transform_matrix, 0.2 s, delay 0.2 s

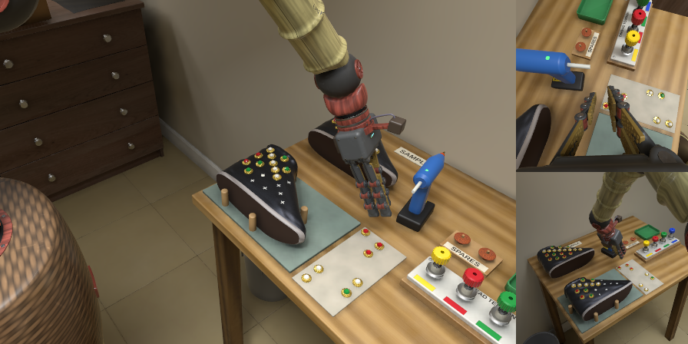R 758 -127 89, 21 -41 -89, -86 -50 3, 24. Camera 226 -577 694, 38 68 -63, 88 -48 0
matrix: 0.462 -0.863 0.206 0.758 -0.761 -0.505 -0.407 -0.127 0.455 0.031 -0.890 0.089; gripper: 0.024

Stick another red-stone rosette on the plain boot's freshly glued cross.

matrix: 0.565 -0.824 0.039 0.710 -0.822 -0.566 -0.066 -0.161 0.077 0.005 -0.997 0.058
